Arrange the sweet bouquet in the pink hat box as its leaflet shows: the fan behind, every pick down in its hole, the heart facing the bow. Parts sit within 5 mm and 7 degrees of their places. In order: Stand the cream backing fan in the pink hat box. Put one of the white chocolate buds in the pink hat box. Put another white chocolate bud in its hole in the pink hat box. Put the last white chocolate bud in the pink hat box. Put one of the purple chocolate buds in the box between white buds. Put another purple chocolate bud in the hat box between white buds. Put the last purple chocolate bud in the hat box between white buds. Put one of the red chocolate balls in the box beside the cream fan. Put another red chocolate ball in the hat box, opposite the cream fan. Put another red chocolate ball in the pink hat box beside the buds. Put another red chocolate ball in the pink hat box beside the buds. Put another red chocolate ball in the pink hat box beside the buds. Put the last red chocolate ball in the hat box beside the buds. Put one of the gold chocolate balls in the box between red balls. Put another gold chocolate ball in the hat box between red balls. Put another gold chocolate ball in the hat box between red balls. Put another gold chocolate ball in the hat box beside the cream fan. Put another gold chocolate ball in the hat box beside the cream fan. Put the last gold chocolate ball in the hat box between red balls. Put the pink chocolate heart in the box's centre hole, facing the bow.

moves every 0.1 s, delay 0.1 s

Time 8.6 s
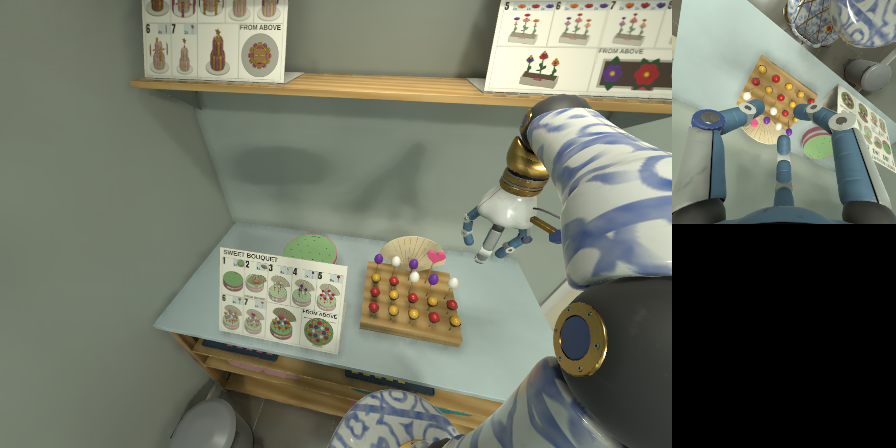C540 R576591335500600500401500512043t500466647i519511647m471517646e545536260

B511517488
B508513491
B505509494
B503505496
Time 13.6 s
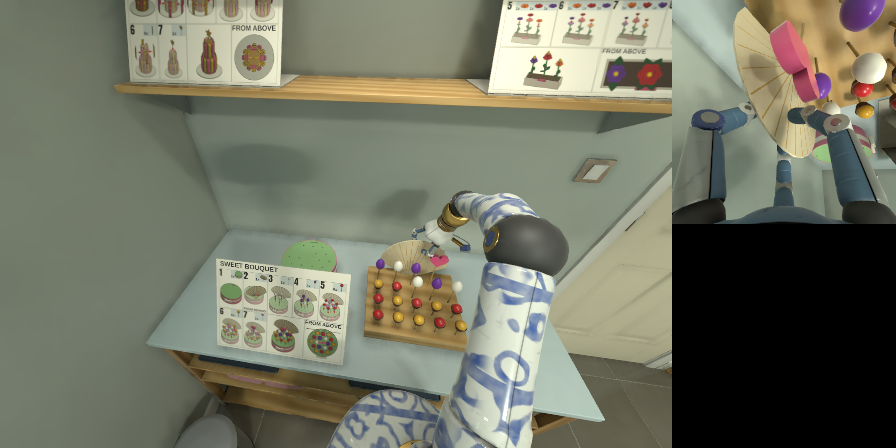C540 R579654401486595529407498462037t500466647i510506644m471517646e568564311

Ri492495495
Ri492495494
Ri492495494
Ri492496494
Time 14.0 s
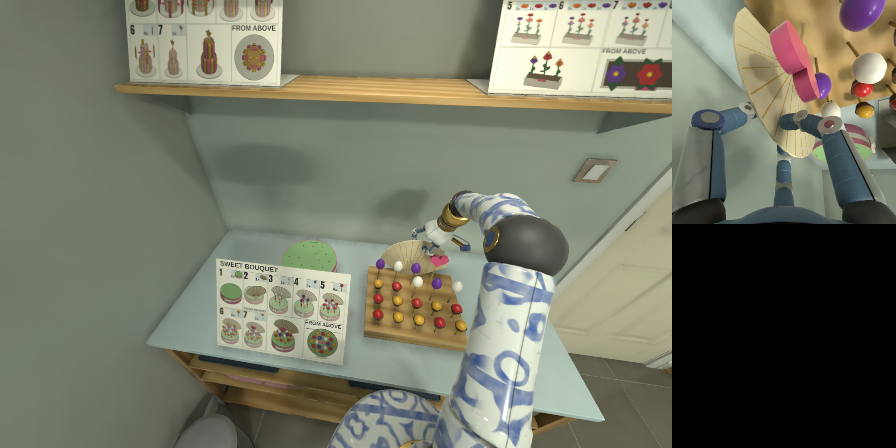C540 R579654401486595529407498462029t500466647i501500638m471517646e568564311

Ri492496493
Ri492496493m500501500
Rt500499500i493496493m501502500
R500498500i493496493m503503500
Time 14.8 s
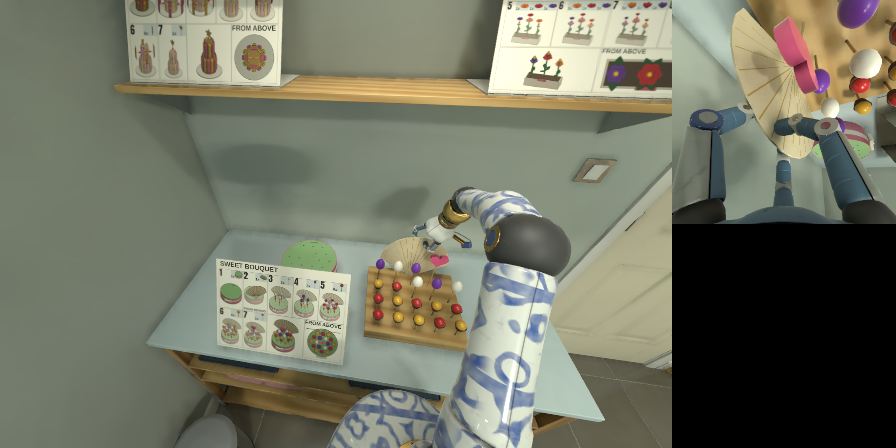C540 R579649401486595529407498462032t500466646i497498634m470517647e567562309

R491472503
R480477507499499500500
R468482511
R460485515500499501500
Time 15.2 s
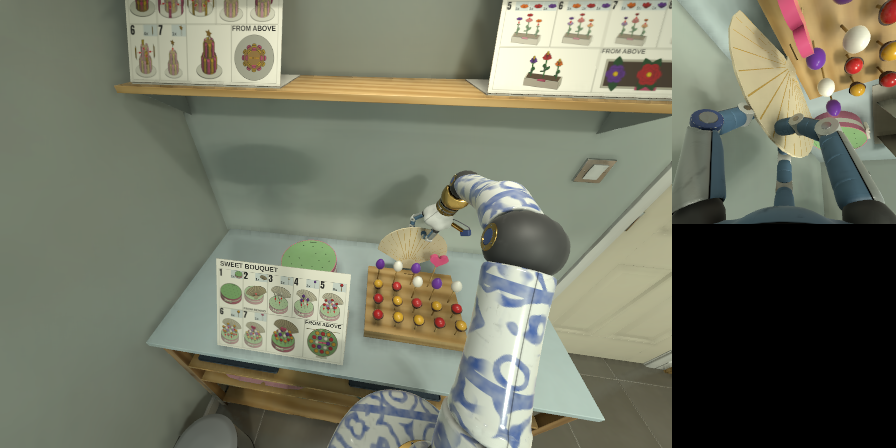C540 R571639404486595528408497462032t500466646i497499634m471518647e563560309

R453487517
R450489518500499500500
R448491519500498500500
R447492519
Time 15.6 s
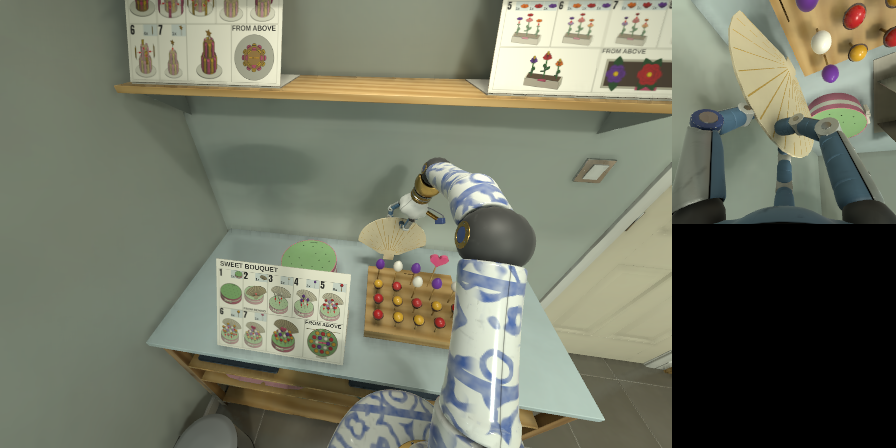C540 R551634411485595528408497460032t500466646i497499634m471518647e554563314

R450494518500499500500
R453494517500499500500
R459495515
R465496512501499501500
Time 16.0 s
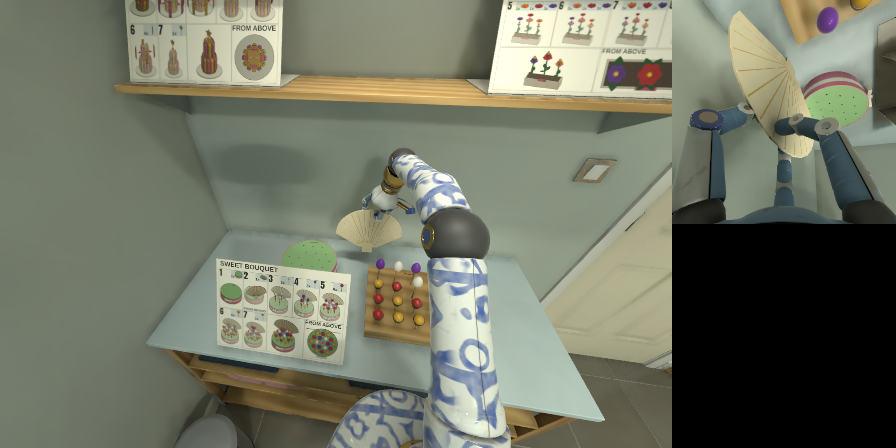C540 R531632418485595527409497459032t500466646i497499634m471518647e545569320

R473498509
R482500507
R491501504
hold
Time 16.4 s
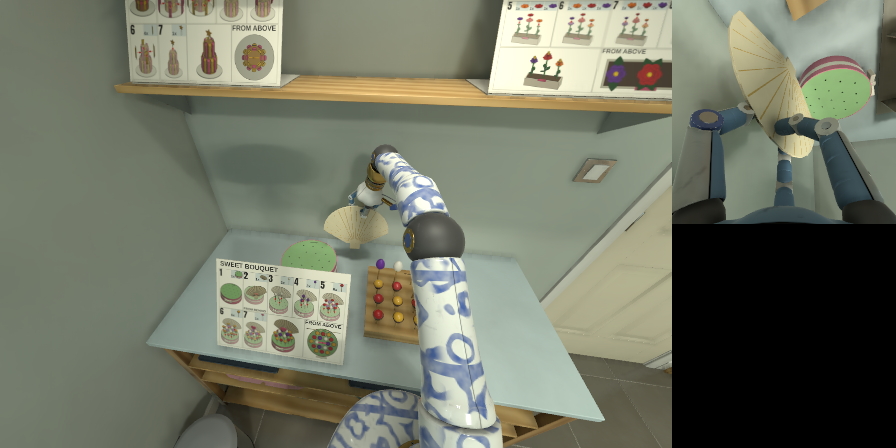C540 R523632421484595528409497458032t500466646i497499634m471518647e541573323

R500499500
hold
hold
hold
B501503500
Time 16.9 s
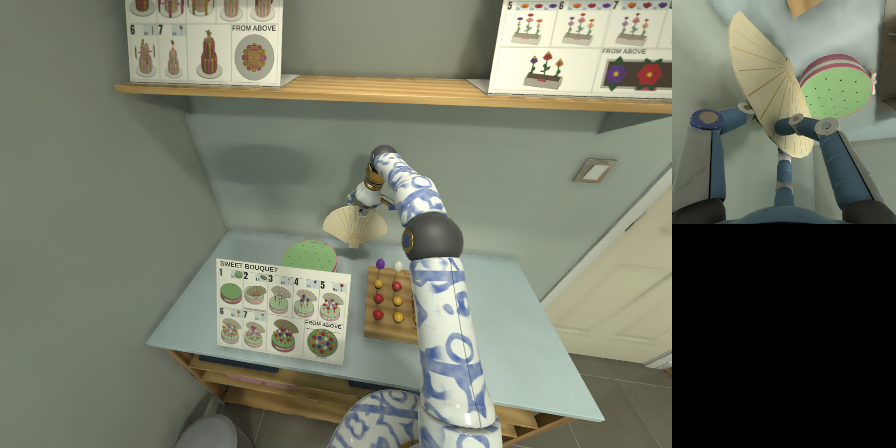C540 R522631421484595528409497458032t500466646i497499634m471518647e541573323

B502511499
B504522497
B506533496
B507542495
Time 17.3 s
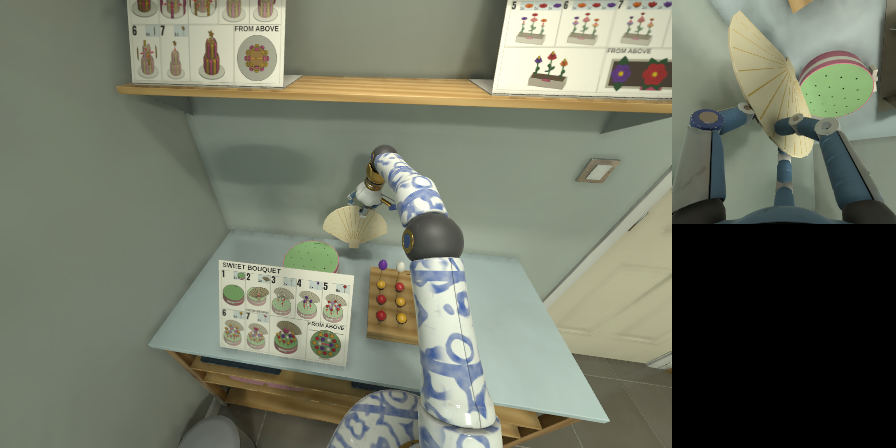C540 R522631421483595528409496458032t500466646i497499634m471518647e539573324

B508549494
B510554493
B511557493
B510555493
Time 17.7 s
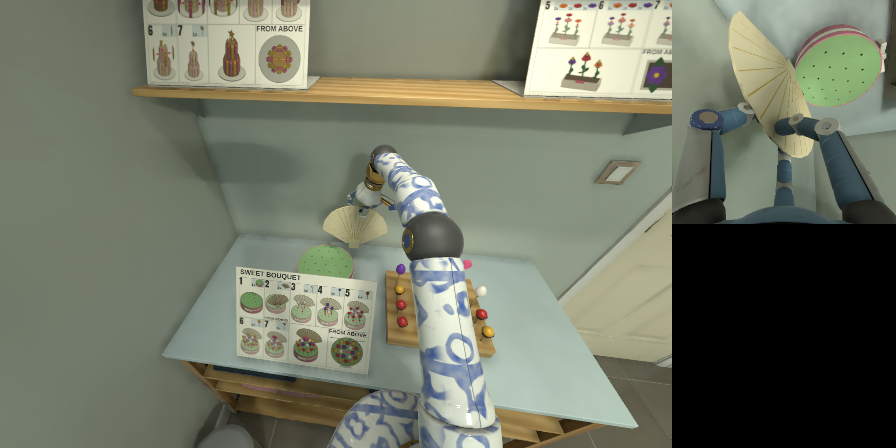C540 R522631421484595528409497458032t500466646i497499634m471518647e538573324

B509551494
B508544495
B506536496
B504525497
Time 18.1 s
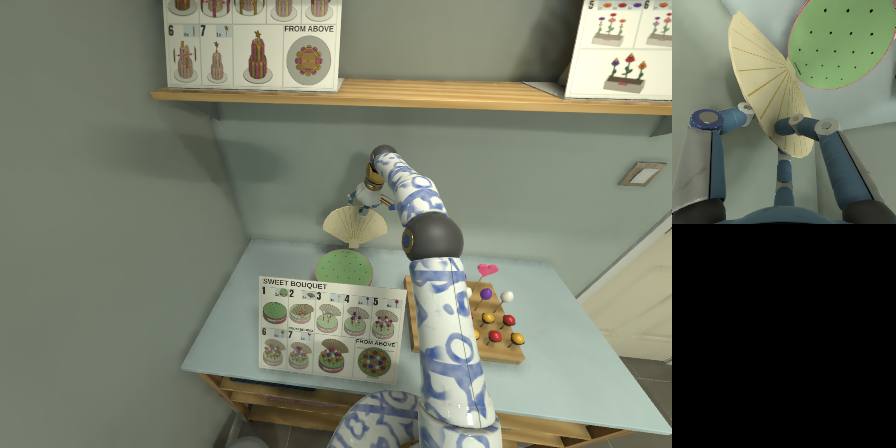C540 R523631421484595528409497458032t500466646i497499634m471518647e540573323

B502513498
hold
hold
hold
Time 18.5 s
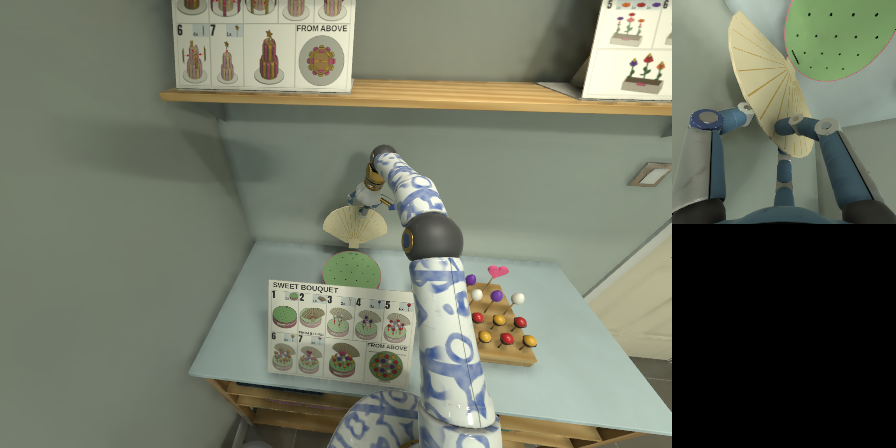C540 R522631421484595528409497458032t500466646i497499634m471518647e541573323

hold
hold
hold
hold
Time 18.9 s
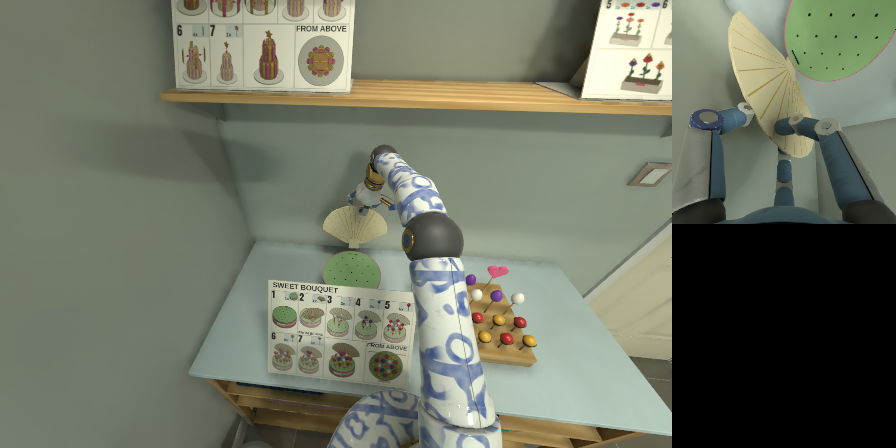C540 R522631421484595528409497458032t500466646i497499634m471518647e541573323

R500500500498501501500
R500502500496501501500
R500506500496501501500
R499509500
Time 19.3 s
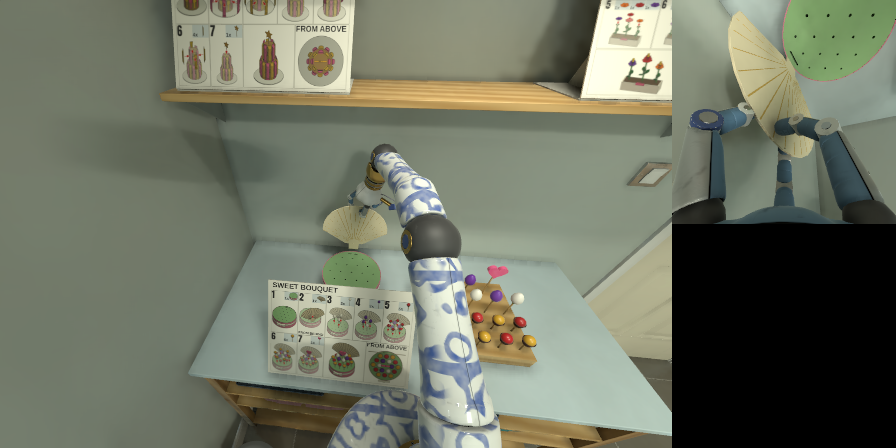C540 R522632421483595525409494459032t500466646i497499634m471518647e540576325

hold
R500502500
hold
hold
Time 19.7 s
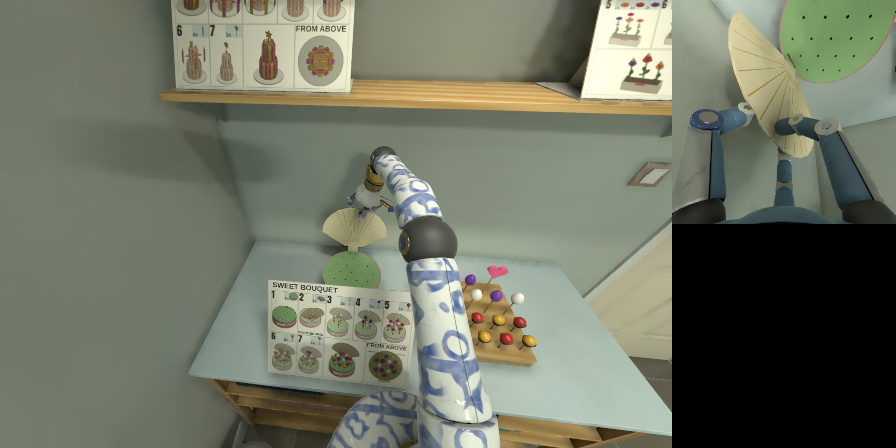C540 R522634421483596524409493460032t500466646i497499634m471518647e540577325

R500500499
R500502499
R500504499499500500500
R501506500
R500506500
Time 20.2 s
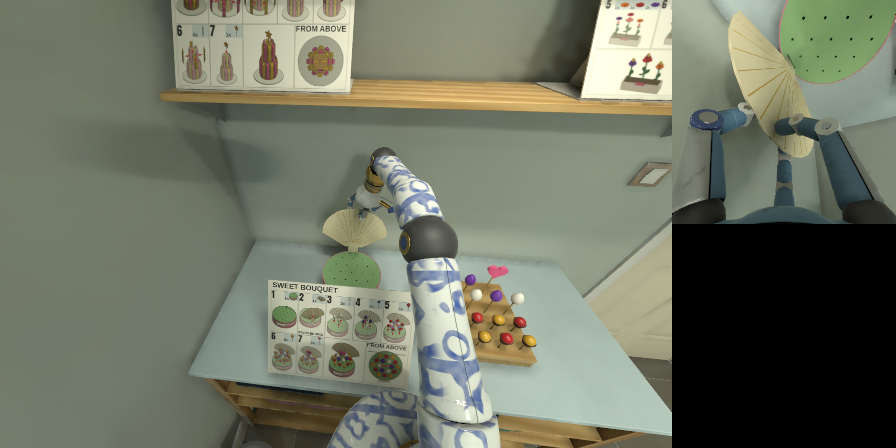C540 R522636421483596523409493460032t500466646i497499634m471518647e541577326

R500505500
R500505499
R500506500
R500505500
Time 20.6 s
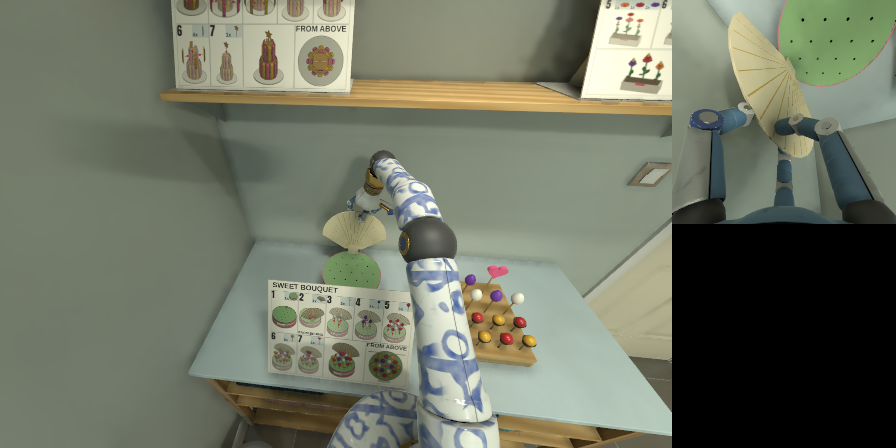C540 R522638421483596523409493460032t500466646i497499634m471518647e541577326

R500505500
R501505499
R501506500
R500506500
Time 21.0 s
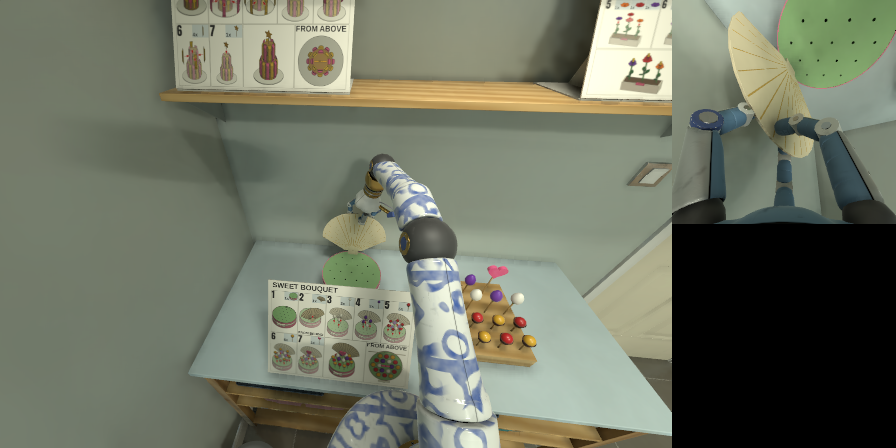C540 R522640421483596523409493460032t500466646i497499634m471518647e541577326

R500506500
R500505500
R500505500
R500506500
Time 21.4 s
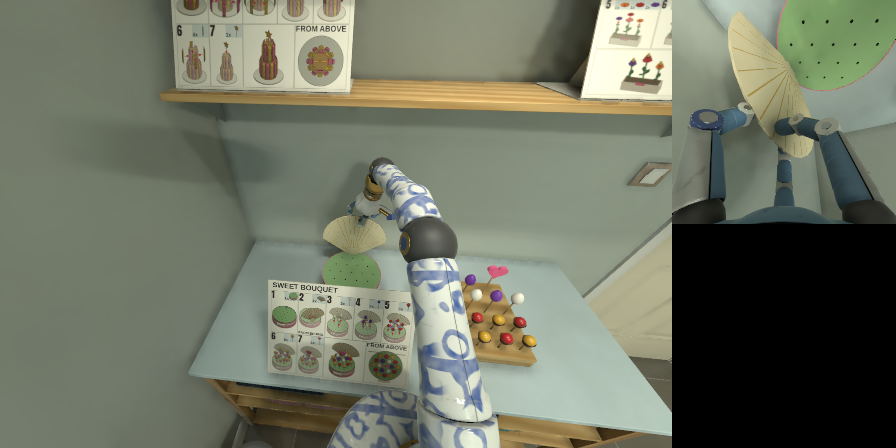C540 R522643421483596523409493460032t500466646i497499634m471518647e541578326

R500506499
R500505499
R500503500
hold
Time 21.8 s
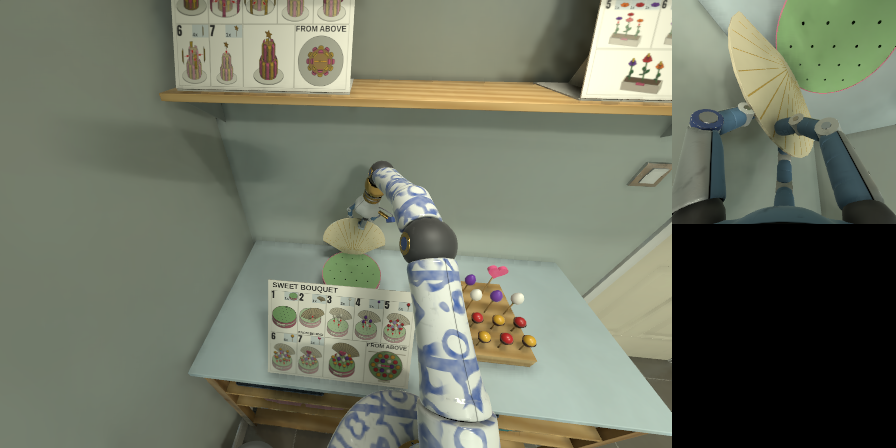C540 R522645421483596523409493460032t500466646i497499634m471518647e541578326

hold
hold
Rt500500501i508505506m500499499
Rm500498499
Rm499498498
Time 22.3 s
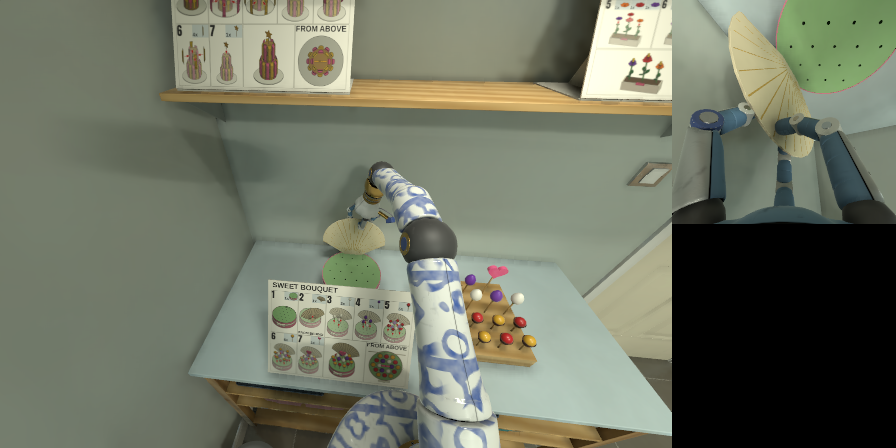C540 R522646421483596523409493460030t500466647i499500636m471517647e541578326

Ri508505505m499499499
Ri508504504m500501500
Ri509504504m500501501
Ri508504504
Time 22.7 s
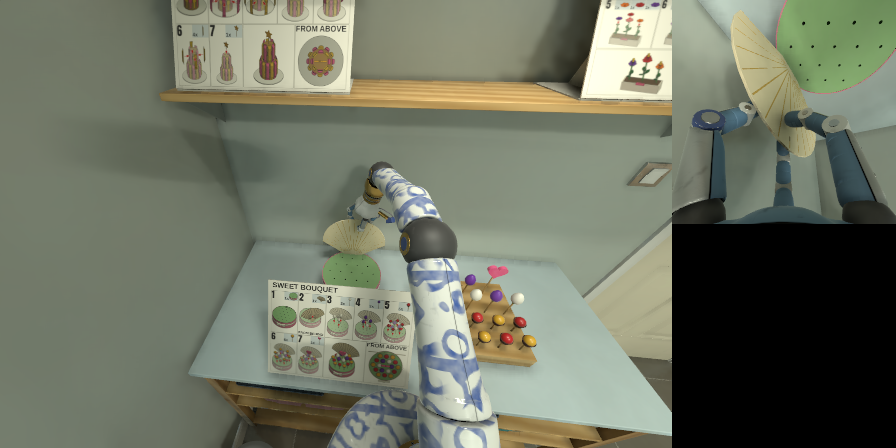C540 R522646421483596523409493460037t500466647i510506643m470517646e541578326

Ri508504503
Ri507504502
hold
Ri503502501
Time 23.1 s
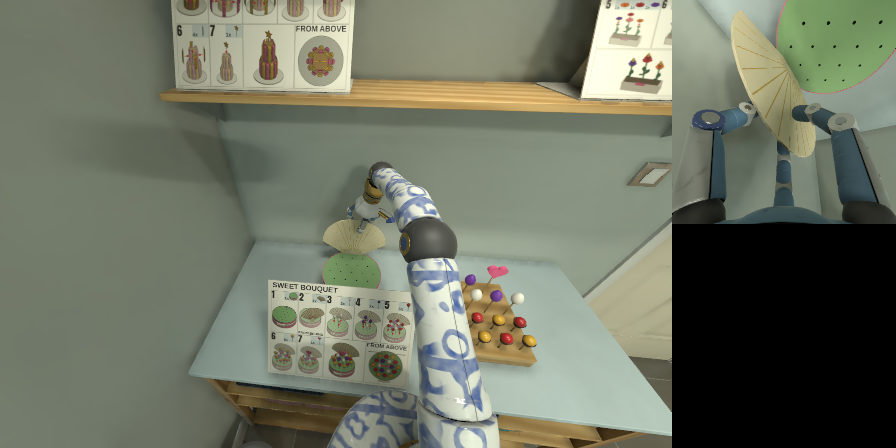C540 R522646421483596523409493460043t500466647i518510646m470517646e541578326

hold
R500499500
R501494501
R501488503t500500499
R500482502
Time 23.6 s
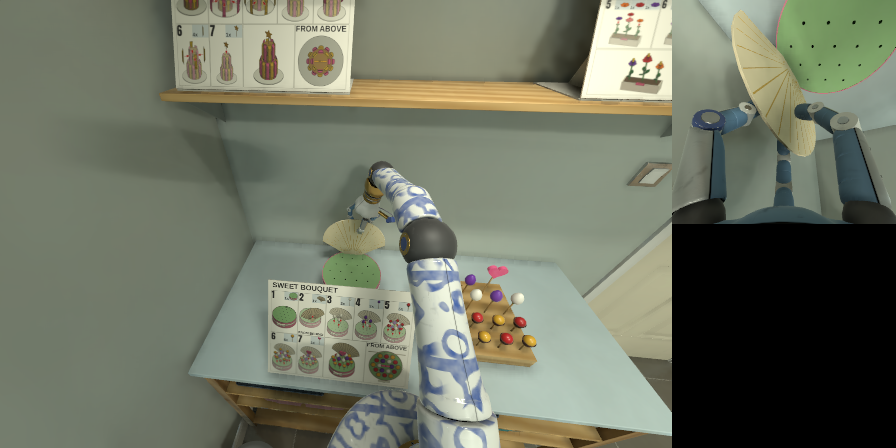C540 R522644421483596523409493460044t500466647i520511647m470517646e541578326

R500479501
R500478500
R500481500
R500485500
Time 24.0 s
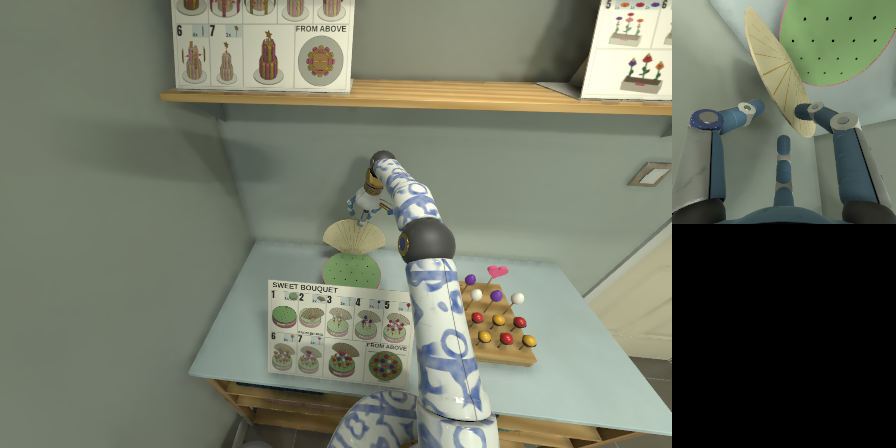C540 R522636422483596523409493460044t500466646i520511647m470517646e540579326

R500490500
R500494500
hold
hold
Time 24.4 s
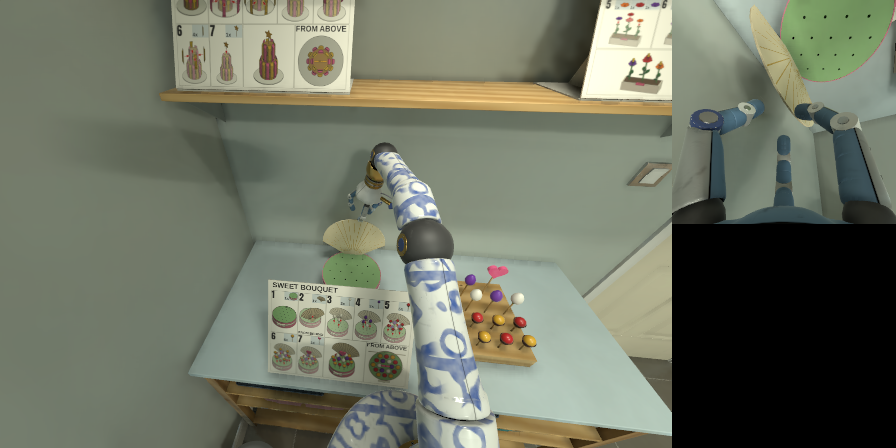C540 R523632422483596523409493460044t500466646i520511647m470517646e540579327

hold
Rt500505502i505503500
Rt500508501
Rt500516495i505503500
Rt500517493i506503500
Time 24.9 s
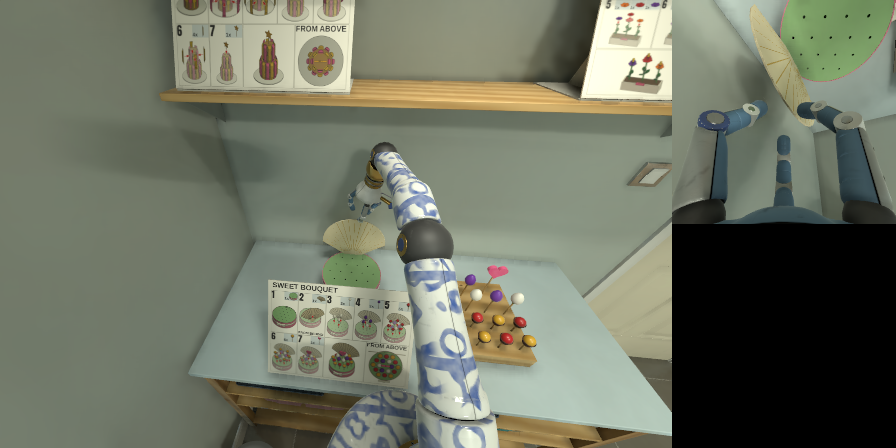C540 R522632422483596523409493460042t500474647i524514647m470517646e540579327

Rt500517492i506503500
Rt500515491
Rt500514491
Rt500513492
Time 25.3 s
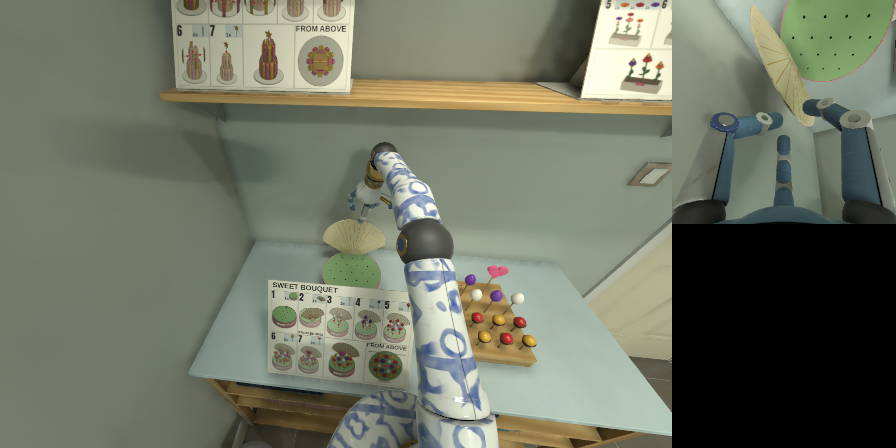C540 R522632422483596523409493460033t500495635i529517647m470517646e540579327

Rt500510493
Rt500509494
Rt500509494
Rt500508495
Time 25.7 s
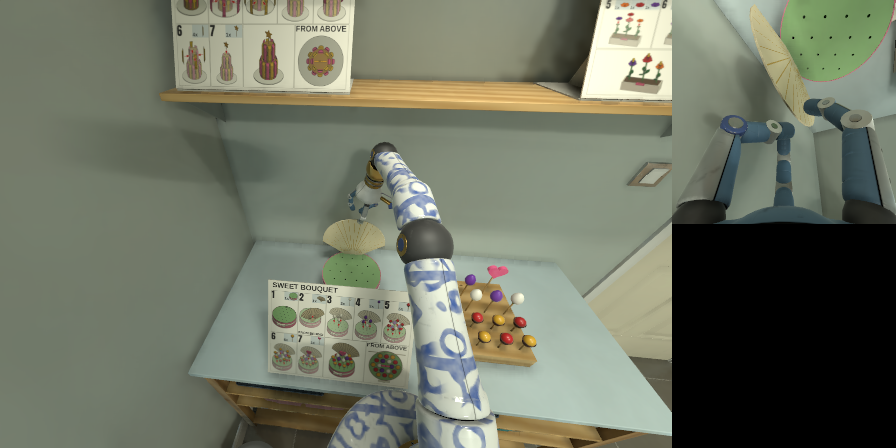C540 R522632422483596523409493460034t500507628i530517647m470517646e540579327

R500498500t500509490
R500492500t500510491
R502486499t500509491
R508484495500501501500t500509490
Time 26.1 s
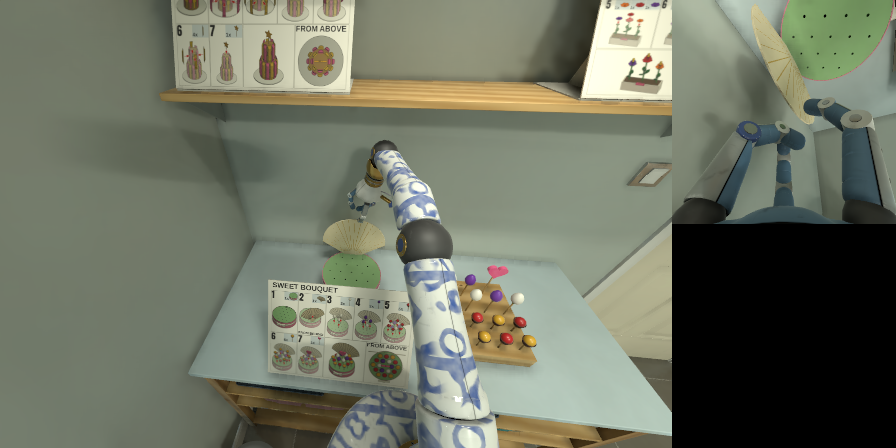C540 R523629422483596523409493460042t500519617i530517647m470517646e540579327

R517486491500503501500t500507491
R527492487499504501500t500505493
R534497484499505501500t500503495
R541502480498506502500t500501496
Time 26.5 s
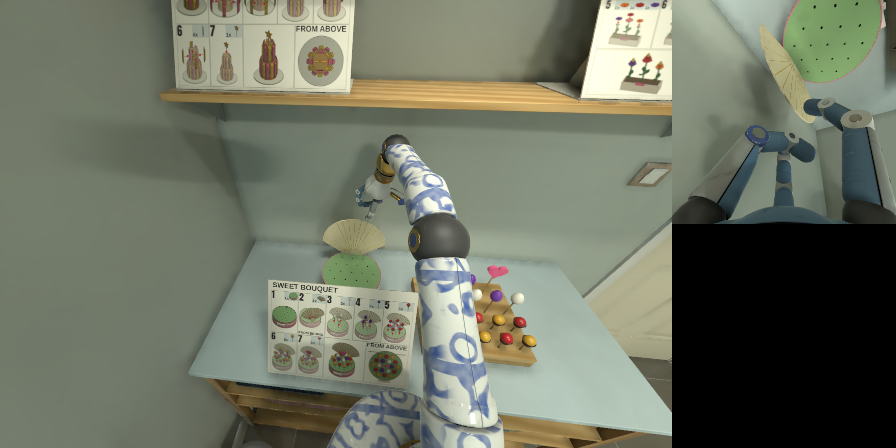C540 R533625417482596524407492465047t500526608i530517647m470517646e546571321

R546505477498508502500t500501497
R548507476498509502500t500501497
R548509476498510503500t500501497
R548510476498510503500t500501497
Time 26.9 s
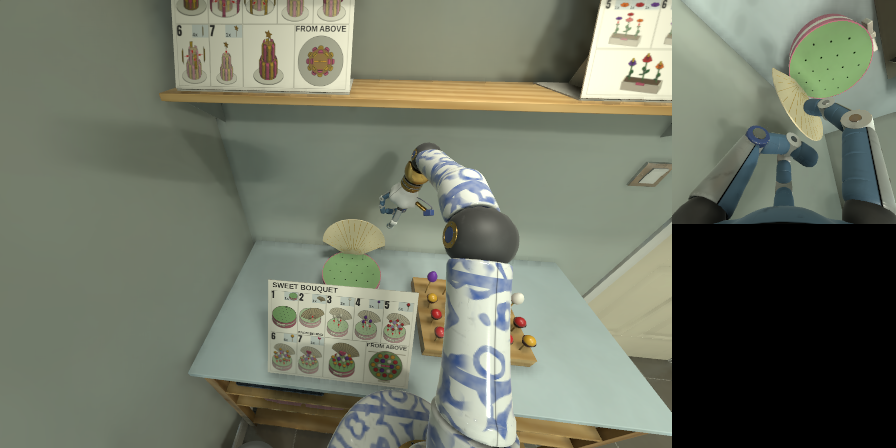C540 R552628408482595524403487477048t500527604i530517647m470517646e555561312

R548510476497511503500t500500497
R547509476497512503500t500500497
R548510476497512503500t500500498
R549510475497512503500
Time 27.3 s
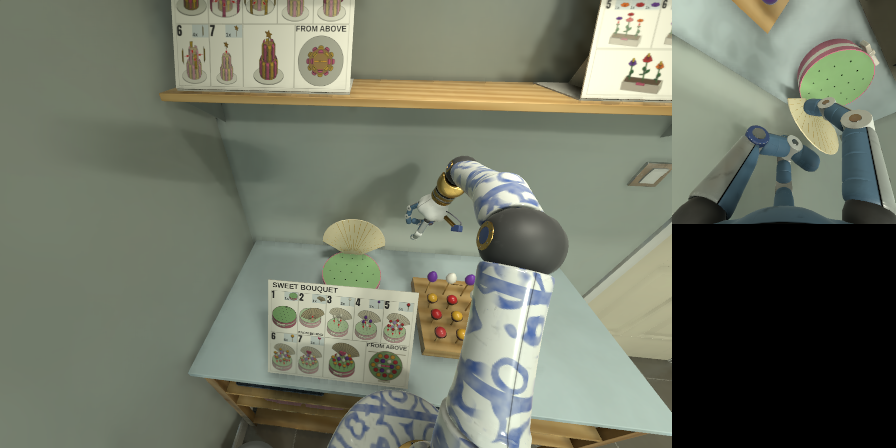C540 R572633398481595524402482494048t500528600i530517647m470517646e563558306

R548511476497512503500t500501501
R547510476497512503500t500501502
R548510476497513503500e515502494
R549510475497513503500t500500501
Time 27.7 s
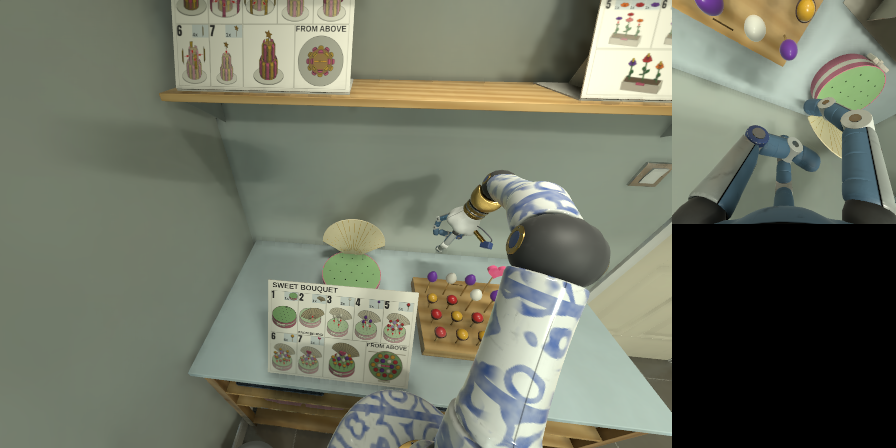C540 R592637388481595524403478512048t500529602i530517647m470517646e571557302

R548510476497512503500
R547510476497512503500
R548511476497512503500
R547511476498511503500
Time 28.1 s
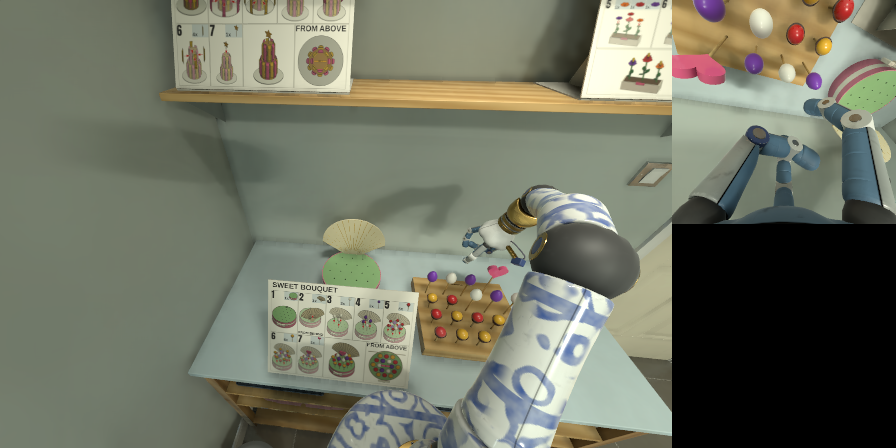C540 R612641378481595523408474530048t500528602i530517647m470517646e579560299

R547511476498510503500
R548512476498510502500
R547513477498509502500
R544515479498508502500
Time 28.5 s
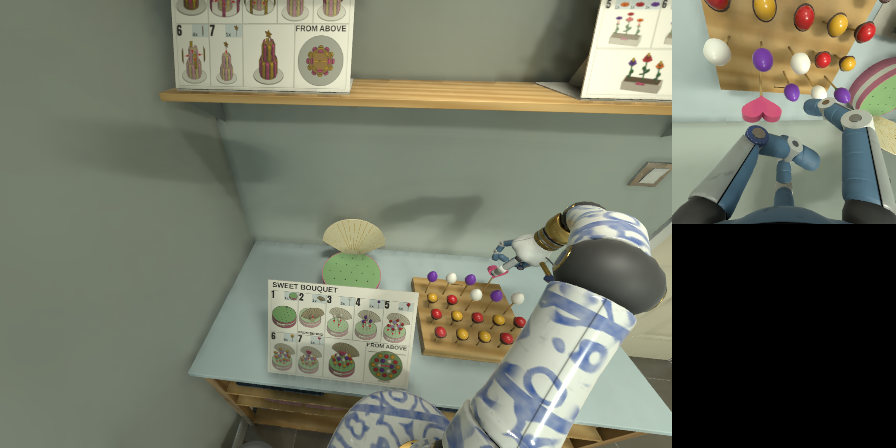C540 R632646368480595523414471543048t500528602i530517647m470517646e589566298

R541517480499507502500
R533519483499505501500
R525519487499504500500
R516518492
